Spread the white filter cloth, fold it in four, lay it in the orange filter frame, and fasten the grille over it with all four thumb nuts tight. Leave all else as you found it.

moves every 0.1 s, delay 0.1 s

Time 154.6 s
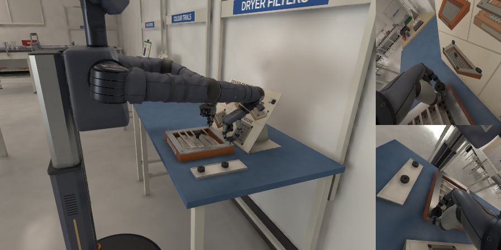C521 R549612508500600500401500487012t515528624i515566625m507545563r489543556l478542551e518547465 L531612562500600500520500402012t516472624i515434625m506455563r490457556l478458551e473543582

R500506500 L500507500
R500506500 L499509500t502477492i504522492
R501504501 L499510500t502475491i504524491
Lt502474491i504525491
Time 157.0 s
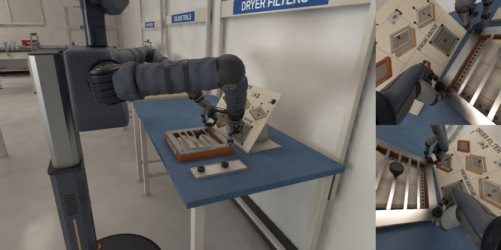C521 R549615508500600500523500597013t513527624i515565625m507545563r489543556l478542551e527524419 L530615562500600500401500517012t515471624i515433625m506455563r490457556l478458551e447529605

R501500500500512500500t503515496i502487496e494472525 L500500500500512500500e506488497
R500501499499511500500t503514496i502488496 L500501500500512500500
R500501500500513501500 L500501500500512500500
R500501500500516501500t503515496i502487496 L501501500500515500500t501482494i503519494e500507501
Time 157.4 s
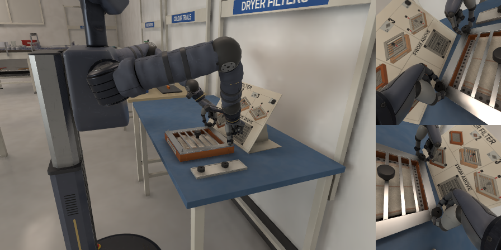C521 R549615508500600500540500592013t513527624i515565625m507545563r489543556l478542551e525514428 L530615562500600500406500534012t516471624i515433625m506455563r490457556l478458551e449524604

R501500499500518500500t505520494i503482494 L501501499501518501500i503518494e493520506
R500500500500520499500t505524492i504476491 L500500500500519500500i503517495
R500500501500520500500t504526491i504474490e502512495 L500501501499520500500t502480494e492531505
R500500501500521500500t504527491i504474490 L500501500500521500500t502477493i503520494e493534503
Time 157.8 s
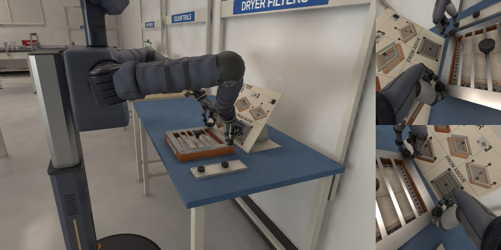C521 R549615508500600500564500577012t514528624i516566625m507545563r489543556l478542551e527522421 L530615562500600500418500558012t516472624i515434625m506455562r490457556l478458551e447530605

R500500501500529500500 L500500500500529500500t502477492i503521493e499537498
R500500500500537500500t505526491i504476491 L500501501500538500500i503520493
R501500501500543500500t506524492i501477491 L500501501500544500500t501479493
R501501501500547500500t507522493i501478492e499510537 L500501500500547500500
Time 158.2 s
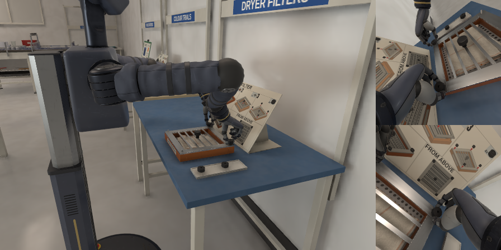C521 R549615508500600500592500538012t513528624i518565625m507545563r489543556l478542551e528527425 L530615562500600500455500589012t516471624i515433625m506455562r490457556l478458551e447545604

R501500500500550500500i502479493 L501501500500549500500
R501500500499550500500t505520494i503482494 L501501500500551500500t501480494i503520494
R501500501499550500500t504519495i502483495e493514541 L501501500501551500500
R501500501500550500500t504517495i502484495 L501501500501550500500e542494455
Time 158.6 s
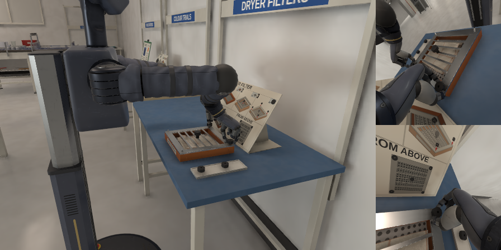C521 R549615508500600501594500465013t515527624i515565625m507545563r489543556l478542551e527533440 L530615562500600499529501596012t516471624i515434625m506455562r490457556l478458551e463550591

R500500501500545501500t504516496i502486496 L501500500501545500500
R500501501499537501500t504515496i502486496e490510527 L501500500502537500500t501481494i503518494
R500500501499524500500i502487496 L501500500502524500500t500482494
R500500501500510500500 L501500501502510500500t500482495i503517495
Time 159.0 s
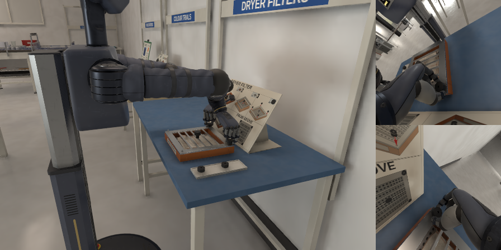C521 R549615508500600500560500420013t514527624i515565625m507545563r489543556l478542551e523539454 L530615562500600498576501565012t516472624i515434625m506455562r490457556l478458551e477548575

Rt504516496i502486496
Rt504517495i502484495 Lt500480494i503519494
Rt505519495i503482495
hold
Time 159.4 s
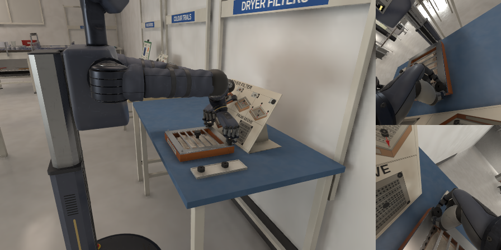C521 R549615508500600500552500415013t515528624i515566625m507545563r489543556l478542551e522539456 L531615562500600500581500558012t516471624i515434625m506455562r490457556l478458551e479548572

Rt503513497i502487497 Lt500486496i502514496
R501500500500499500500t500503499i500496499 L501501500500499500500t500496499i501504499
R501501500500496500500t500499500i500501500 L501501500500496500500t500501500i500499500
R501501500500486500500t500497500i500502500 L500500500500486500500t500503500i500498500
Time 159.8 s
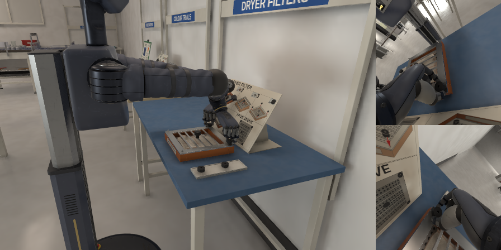C521 R549615508500600500554500416014t515527624i515567626m507545563r489543556l478542551e523539456 L531615562500600500580500560013t516472624i515432625m506455562r490457556l478458551e479548572

R500500500500473501500t500497500i500503500 L500501500500474500500t500504500i500497500
R500500500500462500500t500495500i500504500m500500501e509484478 L499501501500462500500t500505500i500496500m500500501
R499500500500455500500t500495500i500504500m500499505r501497503l500499501 L499500500500454500500t500505500i500495500m500501505r500502503l500500503e467499543
R499499500500452500500t500497500m500499506r500498506l501498505 L499498500500451499500i500498500m500502507r500502506l500501504
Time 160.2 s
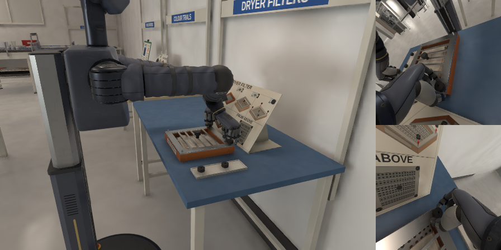C521 R550615508500600500586500448020t515523624i515571626m507545563r489543556l478542551e525535449 L531616562500600501546500589020t515476624i515428625m506455563r490457556l478458551e472549582

R499499500500452500500m500500506r500499505l500498504e506485464 L499498500500451499500m500502508r500501504l501502506
R499500499500452500500m500500506r500500503l501499506 L499500499499451499500m500500506r500500502l500501503e457495535
R500500499501452500500m500500505r500500502 L499500499499452499500m500499504r500500502
R500499499501454501500m500499503r500500502l501499504 L499499500499454499500m500500502l500500502
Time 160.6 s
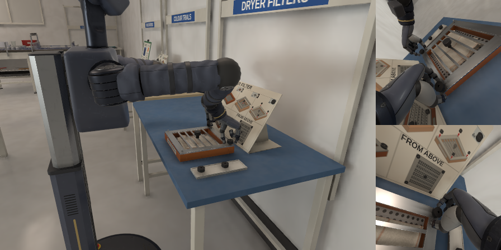C521 R549615508500600499598500520023t515521624i515573626m507544571r490541561l478540556e527528434 L531615562500600501473499596022t515479624i515427625m506457572r490459561l478460556e455547599

R500501499500457501500m500500502r500500502l500500502e499492472 L500500499499457499500m500500502r500500502e477479515
R501500500501465500500r500500502 L500499499500464499500r500500502
R502500500501473500500r500500502l500500501e498488491 L500500500500472500500r500500502
R501500499501477501500r500500502e499492500 L500500500499476500500r500500502l501501501e500479501
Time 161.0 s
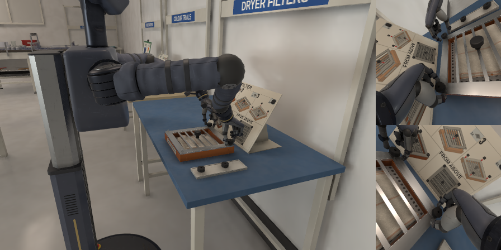C521 R549615508500600499569500572023t515520624i515573626m507543574r490540564l478539559e527524423 L530615562500600501423499564022t515479624i515427625m506457574r490459564l478460558e445539606

R500500500500478501500e497481506 L500500500500477500500r500500502
R500500500500480500500 L499500499500480500500e506478496
R500499500501484500500 L499500499500485500500
R500499500500488500500e495481519 L500499500500488500500
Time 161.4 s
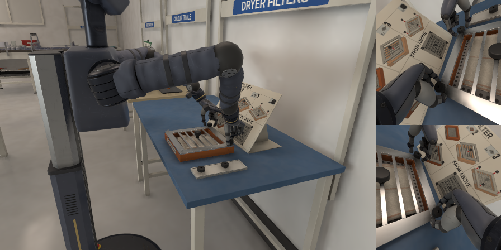C521 R549615508500600500543501590023t515520624i515573626m507543574r490540566l478539560e526517425 L530615562500600500407500537022t515479624i515427625m506457574r490460566l479461559e446530605

R502499501500490499500 L500500500500488500500
R501500501500489500500 L500501500500488500500
R500501499500489501500 L500500499500489500500
R500500498500488500500 L501499499500489500500
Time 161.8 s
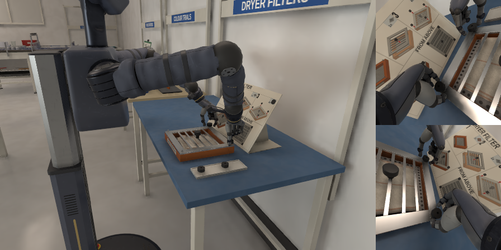C521 R549615508500600500527501596023t515520624i515573626m507543574r490540566l478539560e526516426 L530615562500600500402500520022t515479624i515427625m506457574r490460566l479461559e446530605

R500499499500488500500e502529479 L500500500500488500500
R499500500500487500500 L499500501500487500500
R500501501500480500500e500542486 L500500501500480500500e501504501
R500500501500471500500e498552493 L501500499500471500500
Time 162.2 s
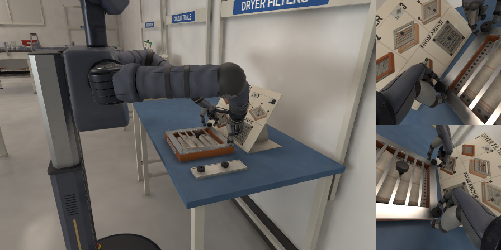C521 R549615508500600499507501600023t515520624i515573626m507543574r490540566l478539560e527530417 L530615562500600500400500500022t515479624i515427625m506457574r490460566l479461559e446533606

R501500497501465500500 L501500498500465501500
R502500498501458500500 L501500499500459500500
R500501501500453500500 L500501500501453500500
R499500502500451500500 L500500501500451501500e534508475
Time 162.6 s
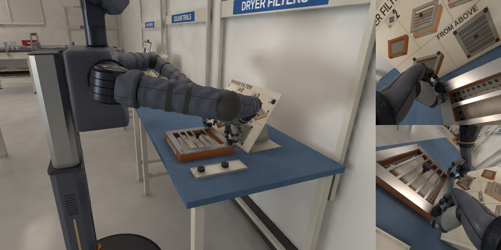C521 R550615507500600500452500587023t515520624i515573626m507543574r490540566l478539560e527547419 L531615562500600499416500445022t515479624i515427625m506457574r490460566l479461559e452537602

R499500501500450500500 L500501500500451501500
R500499501500450499500 L500500500501451501500
R500499501499453499500e485495568 L499500499501453501500e525513471
R500499501499460499500 L499500499500460501500
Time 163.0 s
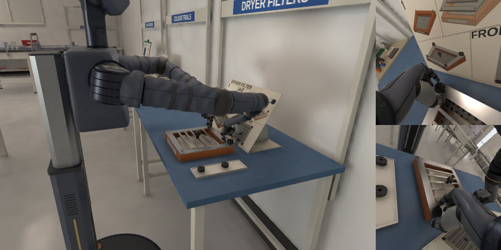C521 R549615508499600501405499531023t515520624i515573626m507543574r490540566l478539560e525551443 L531615562501600500476500403022t515479624i515427625m506457574r490460566l479461559e466542591

R500498501499470498500 L499500499500470501500
R500499500498484499500 L499500500500484501500
R501499499499494499500 L500500499
R500499499499499499500
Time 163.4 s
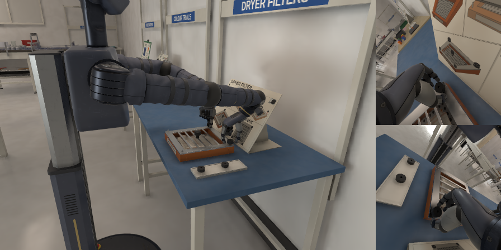C521 R549615508499600501400499495023t515520624i515573626m507543574r490540566l478539560e518550463 L531615562500600500513500401022t515479624i515427625m506457574r490460566l479461559e472546583

R501499500
hold
hold
Rt500505500i500493500 L500500500500501500500t500495500i500505500
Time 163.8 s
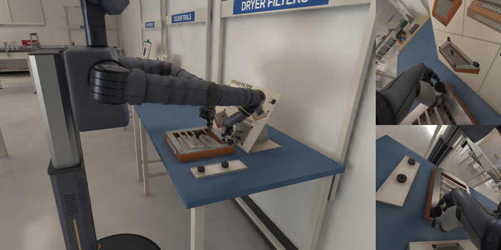C521 R549615508500600500400500495023t515520624i515573626m507543574r490540566l478539560e517550464 L530615562500600500512500401022t515479624i515427625m506457574r490460566l479461559e472546583

R500500500500501500500
R500500500500502500500t500505500i500493500 L500499500500502500500i500506500
R500500500500503500500t500505500i500498499 Lt500496500i500506500
Rt500502500i500496499 L500500500500502500500
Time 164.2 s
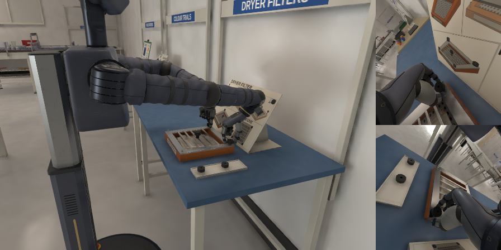C521 R549615508500600500400500496016t515525624i515568626m507543574r490540566l478539560e518550464 L531615562500600500511500401016t515475624i515431626m506457574r490460566l479461559e472546583

R500500500500504500500t501507498i502488497m500500499l501500499 L500500500500504500500t500493498i501509498
R500500500500514500500t502517495i504478494m500500497r500500497l501500497 L500500500500514500500t502477492i504524491m500500497r500500498l500500498e494494508
R500500499500526499500t503524492i505473490 L500500500500526500500t503465486i506534484r500500497l501500497
R501500499500537499500t503526491i504471489m500500497r500500497e519499444 L500500500500537499500t503468487i506531486m500500497e481487521
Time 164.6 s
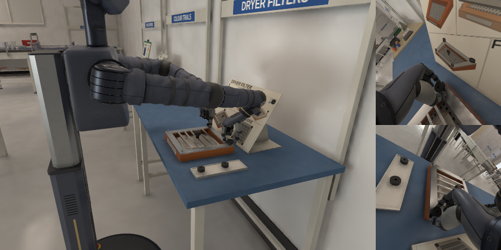C521 R549615508500600499401500513013t515527624i516566626m507544572r490540564l479539558e520550458 L531615562499600500494500400012t516473624i515435625m506457573r490460565l479461558e471545585

R501500499501546500500t504527490m500500497r500500497l501500497 L500500500500545499500t502467487i505531486m500500497r500500497l501499497
R501500498501550500500i500471488m500500497 L500499500500549500500t502468487i505530487m500500497r500500497
R501499498501550500500t507527490m500500497r500500497e506496440 L500499500500549500500t501470488i505529488m500500497l500500498e469487527
R500499499501549500500t509525491i499473488m500500497r500501497l500500498 L500500500500548500500t501473490i503526490m500500497r500499497l500500498
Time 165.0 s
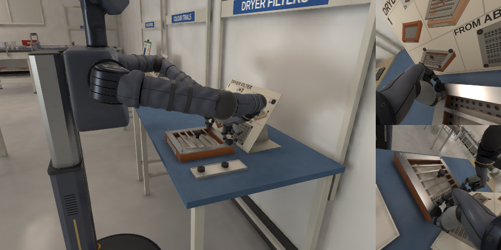C521 R549615508500600499425501566011t511528624i521565626m507544569r490540561l479539555e526551433 L531615562500600500439500421012t516473624i516435625m506457569r490460561l479460555e461540596

R500500499501547500500t509522493i500476491m500500497l500500498e500484457 L500499501499547500500t502477492i502523491m500500497l500500498
R499499499501540500500t508519494i498479492m500500497r500501497l500501498e501477473 L499499502499540499500t502478493i503521492m500500497r500499497l500499498
R499499499500533500500t509518494m500500497 L500499502499532499500t501481494i503519494m500500497l500499498
R499500500500530500500t508518494i499480493m500501498r500501498l500501499e502472495 L500500501500529500500t500483495i503517495m500499498r500499498e491489506
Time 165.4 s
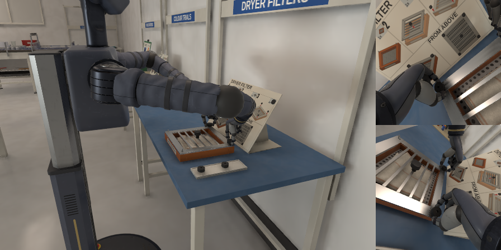C521 R550615508500600500490500599012t515527624i517565626m507544565r490541558l479540553e527544415 L530615562500600500401500483012t517473624i515434625m507457565r490459558l479460553e449536604

R499500499500528500500t504516495i501484495l500501499e501481499 L500500500500527500500t499483495m500499498l500499499e497482501
R498499500500524500500t501514496i502486496m500501499r499501499e501467508 L500500500499524500500t499482495m500499499r500499499l500499499e500489499
R498499500500521500500t500515496i502485496r499501499l500501499 L500500500499521500500t499480494i503520493m500499499r500499499e502485498
R498500500500520500500t502517495i503483494 L500500501499520499500t500477492i503522492
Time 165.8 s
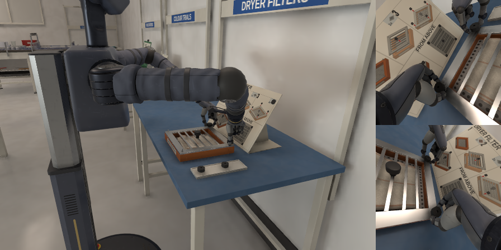C521 R550615508500600500529500596013t518527624i515566626m507545563r490542556l478541551e527532415 L530615562499600500403499522013t516473624i515435625m507456563r490458556l478458551e447530605

R498500500500521500500t502518495i503482494 L500500501500520500500t501477492i504522492
R499499500500522500500t503517495r500501500 L501499500501521500500e496512503
R499499501500523500500t503519494i503479493e501510502 L501499500500523500500t500476492i504524491e491532508
R499499501500523499500t503521493i504478492e501505503 L500499501499524500500t500473491e492536505
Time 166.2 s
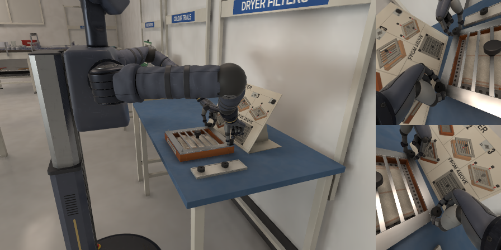C521 R550615507499600500558500582013t517527624i515566625m507545563r490543556l478541551e527530416 L531615562499600501414499551013t517474624i516435625m507455563r490457556l478458551e447528605

R499499501500523499500t502521493 L500500501500524499500t500472490i504525490e496532501
R499499501500528500500 L500499500500528499500t500473491i504524491e500534497
R499499502500538500500t502522493i504477492 L500499501500537500500t499475492i504523492
R499499502499545500500i504476491 L500500501500545501500t499476492i504522492
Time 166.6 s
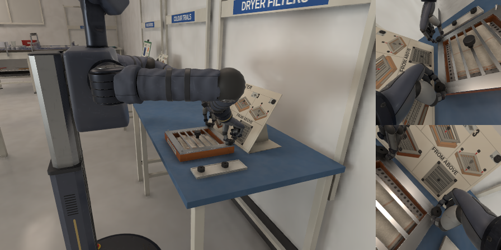C521 R550615507499600500586500551013t517528624i516565625m507545563r490543556l478541551e528533419 L530615562500600500442500582013t517473624i515435625m507455563r490457556l478458551e446543605

R500499502499548500500 L501500501500549500500t499478493i504521493
R500500502499550499500t503521493i502477492e497511543 L501500501500550500500t498481494i503519494
R500499502499550499500t504520494i502479493 L500500500500550501500t498482495i503518494
R500499502500550500500e492515542 L500500500500550501500t498483495i502518494
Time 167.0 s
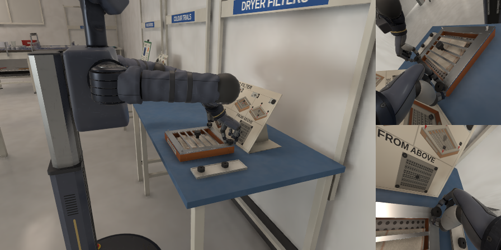C521 R549615507499600500599501490013t516527624i516565625m507545563r490543556l478541551e528539434 L530615562501600500503500600013t517473624i516434625m507455563r490457556l478458551e459550595

R501499502500550500500t503518495i503481494 L501500500501550501500i503517494
R501499502499547500500t503517495i502482494 L501500500501547501500e534494456
R500499502499539500500t504516495e490509531 L501499500501539501500t498481494i503520493
R500499501499528500500i503484495 L501499500501528501500t499477492i504523492
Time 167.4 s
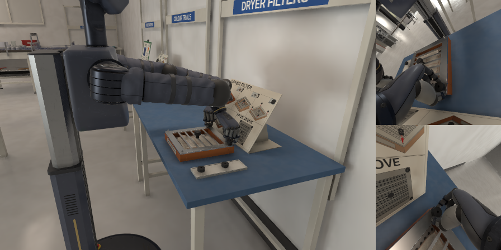C521 R549615508499600500561501421013t515527624i515565625m507545562r490543556l478541551e524546450 L530615562501600499574500567013t517472624i516434625m507455563r490457556l478458551e475549577

R501499501500514499500t504517495i503482494 L500499500501514501500t499473490i504528489
Rt503520494i503479493 Li504529488
R501499501t504522493i504477492 L500499500501501500500
Lt501475491i502526490
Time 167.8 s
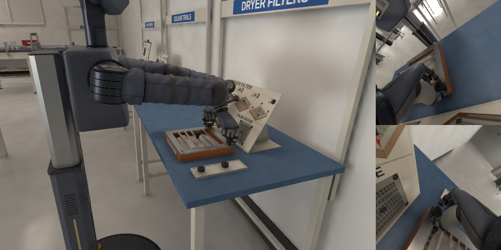C521 R549615508500600500545500411013t516527624i515565625m507545562r490543556l478541551e522547455 L531615562500600499585500552012t515472624i519434625m507455563r490457556l478458551e479549571

Lt502483495i497517494m500500499r499499499
R500500500t503521493 Lt504488497i497513496
hold
hold
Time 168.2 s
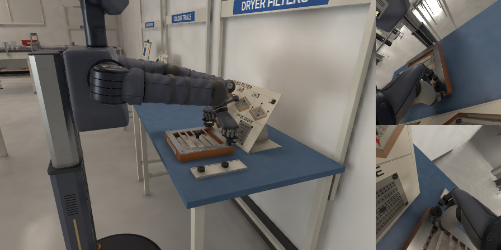C521 R549615507500600500545500411013t516528624i516566626m507545562r490543556l478541551e522547454 L530615562500600500586500552013t515472624i516434625m507455562r490457555l478458551e479548571

hold
R500500500
hold
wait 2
R501500501500499500500t502517495i502482494 L500499500500499500500t500490497i501511497m500500501
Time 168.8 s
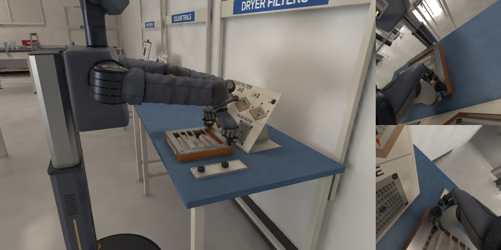C521 R549615507500600500545500411013t516528624i516566626m507545562r490543556l478541551e522547454 L530615562500600500586500551013t516472624i516433625m507455562r489457555l478458551e479548571

R502499501500497500500t501506498i501493498 L500500500500496500500t500496499i500504499
R502499501500486500500t500499500i500501500 L500500500500486501500t500501500i500499500m500500499
R502499501500474500500t500498500i501502500 L501499500500474501500t500502500i500498500m500500499
R501499501500463500500t500497500i501503500 L500500500500463500500t500503500i500497500
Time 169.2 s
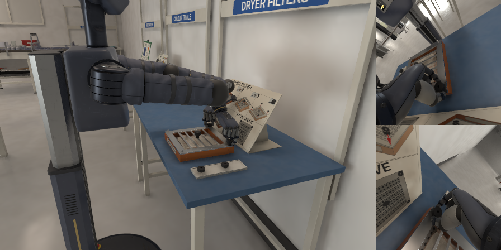C521 R549615508500600500559500419015t516526624i516567626m507545562r490543556l478541551e523547453 L531615562500600500577500564015t516474624i516432626m507455562r489457555l478458551e478549573

R500500500500454500500t500496500i500503500e511483468 L499500500500454499500t500504500i500497500e469500543
R499500499500451500500t499495500i499505500m500499505r500500503l501498502 L499500500500451500500t500504500i500496500m500501505r500501502l500501501
R499499499500451500500m500498507r500500504l501498505e508483460 L499499500500450500500i500498500m500501509r500502506l501502505
R500500499501450500500m500499509r500499504l500499504 L499500500500450499500m500501509r500502504l501502504e457498538
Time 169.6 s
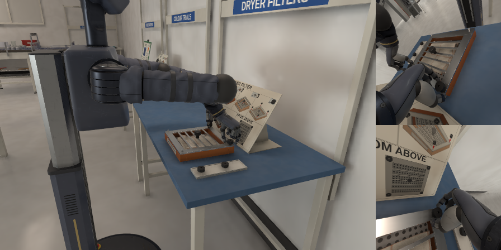C521 R549615508500600499597500475021t516522624i516572626m507544565r490543557l479540552e527541440 L531615562499600501519499598021t516478624i516428626m507456564r490457556l478459551e466549589

R500499499501451501500t499500501r500498506l500499503 L499500500499450499500m500501507r500502506l501502506
R499499499500454501500m499501504r500497504l500500502 L499500500499453499500m500500504r500501505e465490525
R500500500501456500500m499500502r500498503 L499500500500456499500m500500503l500500504e473480519
R501500500501463500500m500500502r500500502l501500502 L500500500500463499500e484474512
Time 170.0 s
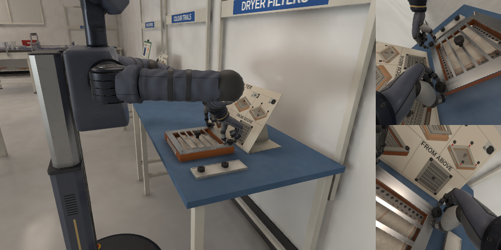C521 R549615508500600499589501546023t515521625i515573626m506544573r490540564l478539556e528535424 L531615562499600501448499585021t516479624i516427626m507457573r490460564l479461558e449547603

R501499499501472500500r500500502 L500500499499471500500t499501500i499500500r500500502e495470505
R501500500501477500500i500499500l500500502 L500500500500476500500
R501501500500477501500l500500502e499496497 L499500500500477500500e504471498
R500500500500478501500e499481505 L499500500500478500500
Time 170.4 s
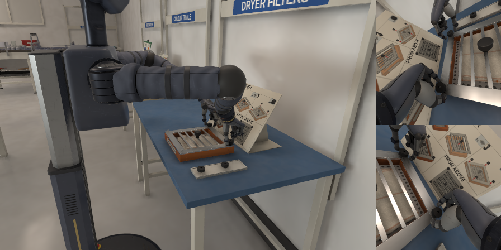C521 R549615508500600500560500580022t515521625i515573626m507543574r490540566l478539558e527531417 L531615562500600500416499555022t515479624i515427626m507457574r490460566l478461559e446535606

R500499499501480500500 L500499500500479500500
R501498500500481500500 L499500500500480500500
R501500500500481500500 L499501500500480500500
R501499501500480499500e501521489 L501500500500480500500
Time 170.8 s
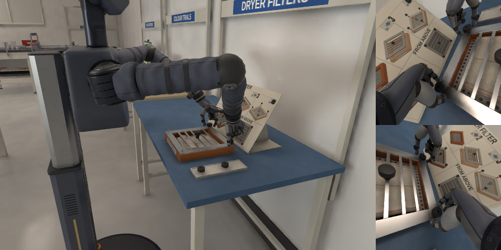C521 R549615508500600500533501594022t515521625i515573626m507543574r490540566l478539559e527524419 L530615562500600500403500526022t515479624i515427626m507457574r490460566l478461559e447527604

R499501500500479500500e501539482 L501500500500479500500
R500501498500474501500e499549487 L501500499500474500500
R500500499500469500500e497549496 L500499500500469500500
R500500499501466500500e496542506 L500499500500466500500
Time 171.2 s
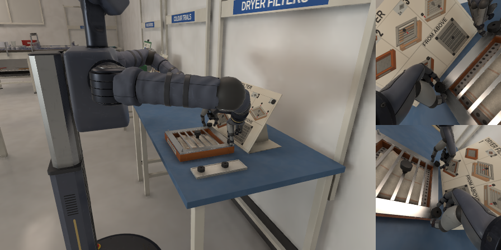C521 R549615508500600499497501600022t515521625i515573626m507543574r490540566l478539559e527538414 L530615562500600500401500490022t515479624i515427626m507457574r490460566l478461559e448532605

R500500500500459500500 L500500500500460500500
R500501500500453500500 L500501500500454500500
R500500501500450500500 L501501500500451500500e534508475
R500500501500450499500e497500559 L500501499500450501500
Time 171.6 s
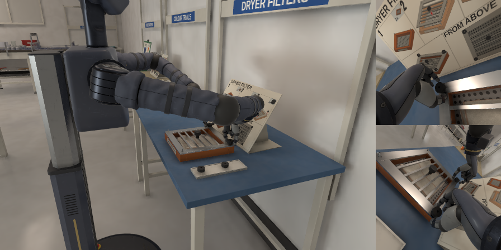C521 R549615508499600500438499578022t515521625i515573626m507543574r490540566l478539559e526552423 L531615562501600499427500432022t515479624i515427626m507457574r490460566l478461559e456537600

R501499501500450499500 L500500499501450501500
R500499500499451499500 L499500499501452501500
R499500500499459499500 L498501499500459501500
R500498501499469499500 L499500500500469501500
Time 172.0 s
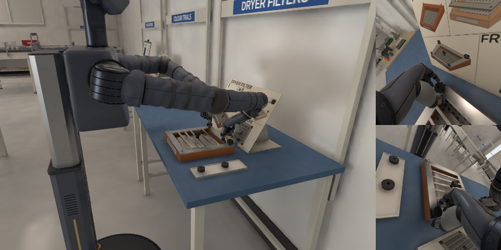C521 R549615508499600501401499516022t515521625i515573626m507543574r490540566l478539559e523552450 L531615562501600500491500400022t515479624i515427626m507457574r490460566l478461559e469541587

R501499500498483498500 L500501499500484501500
hold
hold
L499500500500500500500
